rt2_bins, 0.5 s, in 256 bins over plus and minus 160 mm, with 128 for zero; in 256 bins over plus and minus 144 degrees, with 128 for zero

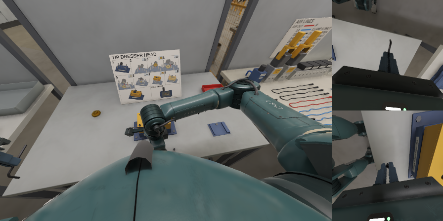R 298 -7 933, 0 0 -100, 99 11 0, 9. L 276 422 1048, 0 0 -100, -1 100 0, 4. Base. Head -10 50. Camera 105 -13 1398, 63 -11 -77, -17 -99 0

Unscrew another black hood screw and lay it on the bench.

0 128 128 85 128 128 100 255 128 128 128 128 128 128 254 128 128 128 128 128
